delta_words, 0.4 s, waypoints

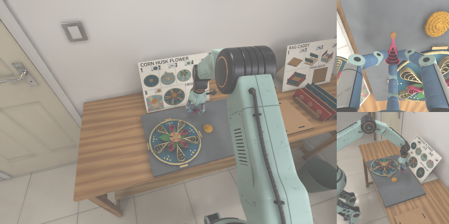R 149 668 586, 1 100 0, -30 0 -95, 20, tips 0 -18 147, 15 9 146, -16 9 146. Base. Camera 755, 0 76 65, 100 0 0

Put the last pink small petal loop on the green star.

R left 122 up 12 near 105 cw 11 close 15t500508497i490494495m510495495 B500500500
